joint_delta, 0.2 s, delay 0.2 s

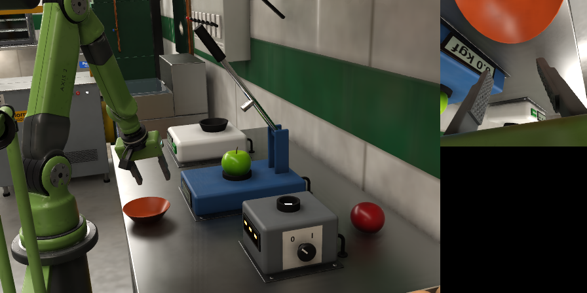R joints -47 16 141 -9 -1 -16, 237 251 77, 28 30 -91, -92 34 -17, 66. Camera 114 -936 544, 24 92 -31, 96 -26 -4

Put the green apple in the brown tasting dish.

R594416403539642497527
